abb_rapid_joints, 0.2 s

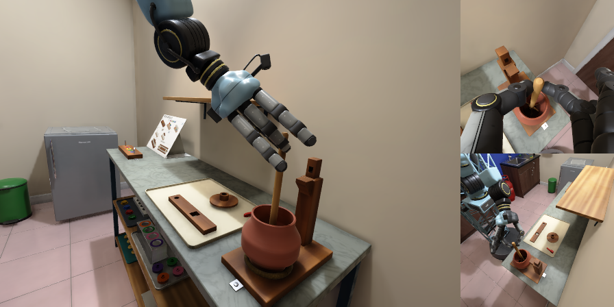R joints 12 17 -5 134 58 -28 55, 623 -290 309, 49 -58 -65, -74 -67 5, 9, tips 0 -17 175, 30 100 175, 0 16 177, -30 105 172. Torso joints 590. Camera 246 -513 377, 70 68 -23, 71 -70 7
MoveAbsJ [12.4,17.3,-4.8,134.4,58.2,-27.9,55.4], vmax, fine, tool0;
g_MoveTo 9.4;
Set_thumb [0.0,-16.9,175.1];
Set_index [30.3,99.5,174.8];
Set_middle [0.0,15.8,177.1];
Set_ring [-30.3,104.8,172.4];
Set_torso [590.5];

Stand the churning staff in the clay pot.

MoveAbsJ [12.6,17.6,-4.6,134.5,57.6,-28.2,56.2], vmax, fine, tool0;
g_MoveTo 0.0;
Set_thumb [0.0,2.6,166.3];
Set_index [30.3,99.3,175.0];
Set_middle [0.0,-13.0,162.7];
Set_ring [-30.3,108.5,169.5];
